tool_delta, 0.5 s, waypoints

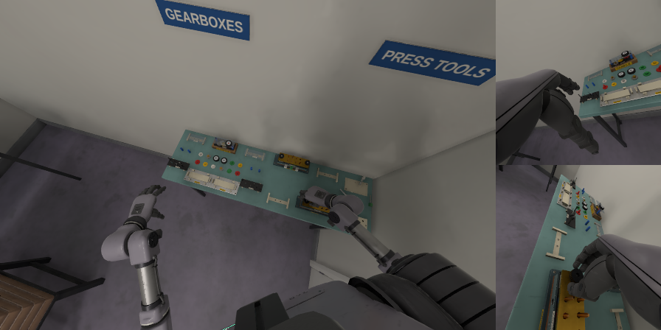R 294 846 137, 1 100 0, -79 1 62, 30, tips 15 25 124, 22 69 125, 5 69 125, -11 41 64, -27 38 58. L -354 701 107, 1 97 23, 10 23 -97, 96, tips 15 12 123, 26 -105 124, 5 -106 125, -16 -106 122, -40 -102 103. Base. Camera 933, 0 93 36, 100 0 0

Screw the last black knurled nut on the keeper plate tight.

R498500498499500368501t500500500i500500500m500500500r500500503l500500501 L500500500 B500500500
